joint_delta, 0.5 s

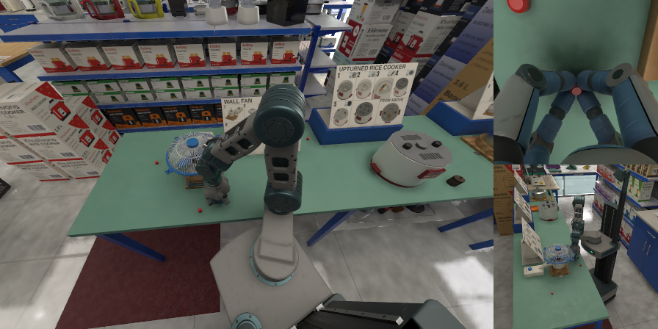R joints 38 -86 3 141 3 34 116, 371 71 880, 5 -2 -100, 34 -94 3, 10, tips 0 -13 157, 14 0 157, 0 16 158, -15 0 157. Torso joints 584. Base. Head -28 51. Camera 7 127 1551, 56 -30 -78, -47 -88 0

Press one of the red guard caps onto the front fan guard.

R499476431501504568516490t500510495i483500491m500481490r517500491 B500500500 E501500
